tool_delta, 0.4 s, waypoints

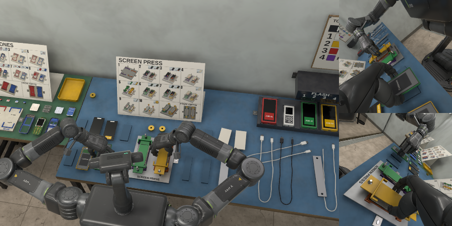R -124 1580 881, -1 100 2, -98 -2 17, 40, tips 14 18 124, 23 73 125, 7 73 126, -10 43 56, -22 42 50. L -398 1573 873, 2 100 0, -98 2 18, 54, tips 15 -12 125, 23 -81 126, 6 -81 125, -10 -43 56, -22 -42 51. Base. Camera 1635, -5 82 57, 100 6 0

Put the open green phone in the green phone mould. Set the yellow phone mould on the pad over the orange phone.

R500498501500500499486t500509499i500497500m500495499r500500500l500500500 L500500500500500500486t500491500i500504500m500505499r500501500l500500500
